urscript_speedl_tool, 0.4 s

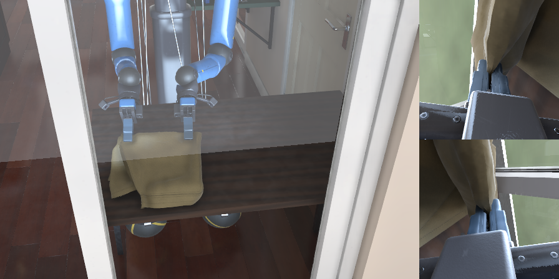R -262 902 1284, 4 56 -83, 3 -83 -56, 8. L -67 902 1293, 4 56 -83, -3 83 56, 8. Base. Camera 1037, 0 58 82, 100 0 0

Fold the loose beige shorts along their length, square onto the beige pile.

speedl(in_tool([0.003, -0.072, -0.015, -0.12, 0.00, 0.00]), a=5) # right
rq_move(243) # right
speedl(in_tool([-0.001, 0.071, -0.017, 0.12, 0.00, 0.00]), a=5) # left
rq_move(240) # left
set_base([0.000, 0.000, 0.000])
